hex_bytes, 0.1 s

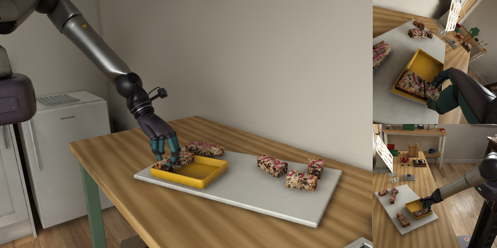R -79 332 828, 0 100 0, 73 0 -69, 35, tips 16 22 125, 23 72 125, 6 72 125, -10 43 56, -22 42 51. Camera 386, -2 27 96, 100 6 0

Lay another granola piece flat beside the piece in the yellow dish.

800800800800800800A147F87D780180082080080081F800800800800800800800
